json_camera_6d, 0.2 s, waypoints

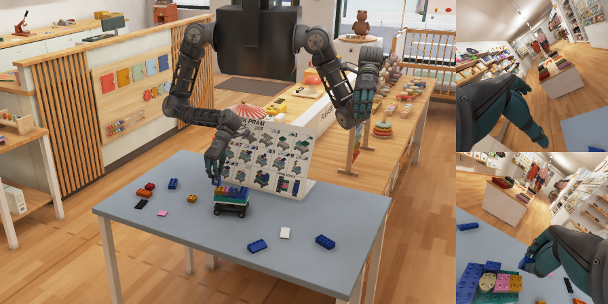R -44 90 1685, -3 95 30, -56 23 -80, 10, tips 14 33 124, 25 56 126, 6 59 125, -11 42 56. L 410 -115 1390, -9 99 11, 29 -7 95, 96, tips 15 12 123, 21 -106 124, 4 -106 125, -13 -107 122. Base. Camera 959, -2 -91 -42
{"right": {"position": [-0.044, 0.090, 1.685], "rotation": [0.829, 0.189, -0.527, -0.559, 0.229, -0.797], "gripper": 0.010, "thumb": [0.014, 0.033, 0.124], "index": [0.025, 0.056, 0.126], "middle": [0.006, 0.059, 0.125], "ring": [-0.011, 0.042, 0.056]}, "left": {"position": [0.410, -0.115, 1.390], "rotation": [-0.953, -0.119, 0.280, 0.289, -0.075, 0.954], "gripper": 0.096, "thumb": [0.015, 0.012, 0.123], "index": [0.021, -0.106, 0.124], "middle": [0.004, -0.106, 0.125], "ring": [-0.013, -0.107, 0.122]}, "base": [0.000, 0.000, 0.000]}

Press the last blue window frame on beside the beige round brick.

{"right": {"position": [-0.009, 0.081, 1.700], "rotation": [0.902, 0.127, -0.413, -0.431, 0.235, -0.871], "gripper": 0.000, "thumb": [0.020, 0.062, 0.112], "index": [0.020, 0.039, 0.119], "middle": [0.005, 0.046, 0.119], "ring": [-0.011, 0.043, 0.056]}, "left": {"position": [0.410, -0.115, 1.390], "rotation": [-0.953, -0.119, 0.280, 0.289, -0.074, 0.954], "gripper": 0.096, "thumb": [0.015, 0.012, 0.123], "index": [0.021, -0.106, 0.124], "middle": [0.004, -0.106, 0.125], "ring": [-0.013, -0.107, 0.122]}, "base": [0.000, 0.000, 0.000]}
